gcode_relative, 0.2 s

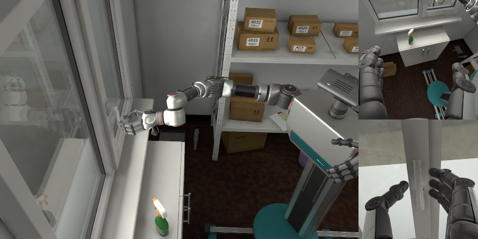R 867 -442 1322, 85 -50 -17, 51 86 0, 37, tips 0 -27 144, 23 27 146, 0 28 146, -23 27 146. L 386 239 1531, 53 -59 -61, -75 -66 -1, 126, tips 0 76 145, 23 -74 147, 0 -74 147, -23 -74 147. Camera 1137 580 2341, -34 -63 -70, -88 47 0

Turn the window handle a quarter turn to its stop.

T1 G91 G1 X18.9 Y-10.7 Z-3.8 A0.0 B0.0 C0.0 S28.7
T1 M100 (thumb) 0.0 4.7 0.2
T1 M100 (index) 0.0 -4.0 0.6
T1 M100 (middle) 0.0 -4.2 0.5
T1 M100 (ring) 0.0 -4.0 0.6
